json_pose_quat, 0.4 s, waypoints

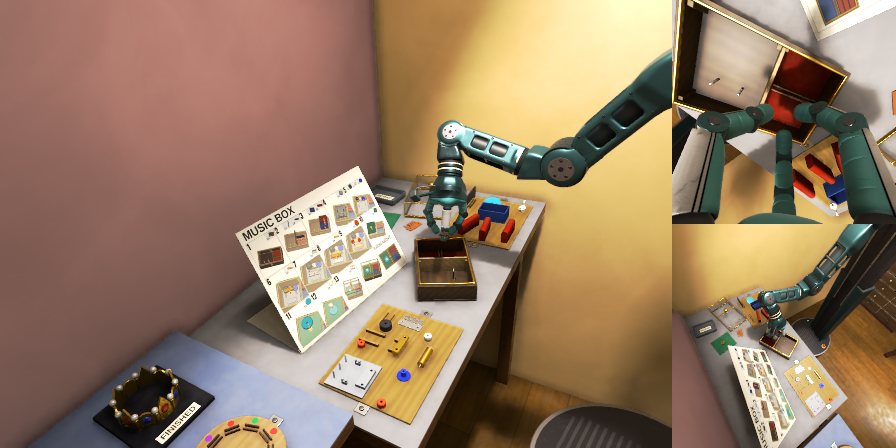R 528 111 108, 8 2 -100, 51 -86 2, 25, tips 0 -21 152, 18 11 153, -18 10 152. Base. Camera -16 1024 734, 63 -61 -48, -73 -67 -10
{"arm": {"position": [0.528, 0.111, 0.108], "rotation": [0.002, 0.964, 0.262, 0.042], "gripper": 0.025, "thumb": [0.000, -0.021, 0.152], "index": [0.018, 0.011, 0.153], "middle": [-0.018, 0.010, 0.152]}, "base": [0.000, 0.000, 0.000]}

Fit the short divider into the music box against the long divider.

{"arm": {"position": [0.550, 0.041, 0.206], "rotation": [0.001, 0.986, 0.074, 0.148], "gripper": 0.026, "thumb": [0.000, -0.022, 0.152], "middle": [-0.018, 0.011, 0.152]}}
